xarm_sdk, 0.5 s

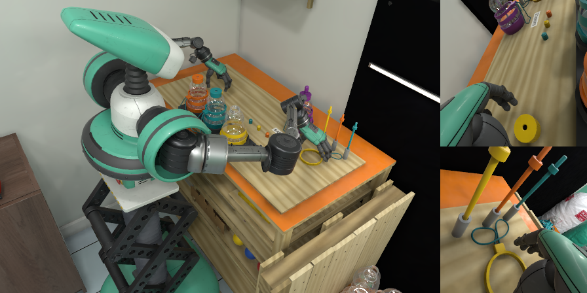R 613 -213 901, 1 -1 -100, 50 -87 1, 96, tips 15 -12 123, 21 106 124, 4 106 125, -13 107 121, -27 101 104. L 548 336 924, 0 0 -100, -63 77 0, 68, tips 15 -5 125, 24 -88 126, 6 -88 126, -10 -40 66, -21 -39 60. Base. Camera -295 -858 1848, 44 61 -66, 82 -57 2
right.set_servo_cartesian([612.9, -213.5, 901.1, 179.2, 0.0, 30.0])
right.set_gripper_position(850)
right.move_thumb(15.1, -12.1, 123.0)
right.move_index(21.0, 105.6, 124.2)
right.move_middle(3.8, 106.1, 125.2)
right.move_ring(-12.6, 106.6, 121.4)
right.move_little(-27.5, 101.5, 103.8)
left.set_servo_cartesian([547.9, 335.9, 924.1, -180.0, -0.1, -140.8])
left.set_gripper_position(603)
left.move_thumb(14.9, -5.1, 124.7)
left.move_index(24.0, -88.4, 125.6)
left.move_middle(5.6, -88.1, 126.0)
left.move_ring(-9.6, -39.8, 66.2)
left.move_little(-21.2, -38.8, 59.6)
base.move(0.0, 0.0, 0.0)

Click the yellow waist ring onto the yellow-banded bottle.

right.set_servo_cartesian([613.0, -213.6, 887.3, 179.2, 0.0, 30.0])
right.move_thumb(15.4, -11.8, 122.6)
right.move_index(21.4, 105.3, 124.1)
right.move_middle(4.5, 106.6, 125.6)
right.move_ring(-12.6, 106.8, 121.4)
right.move_little(-28.0, 104.7, 101.7)
left.set_servo_cartesian([547.8, 335.8, 924.2, -180.0, -0.1, -140.8])
left.set_gripper_position(605)
left.move_thumb(14.8, -5.2, 124.7)
left.move_index(23.9, -88.6, 125.6)
left.move_middle(5.7, -88.2, 126.0)
left.move_ring(-9.6, -39.8, 66.4)
left.move_little(-21.0, -38.8, 59.6)
base.move(-0.1, 0.0, 0.0)
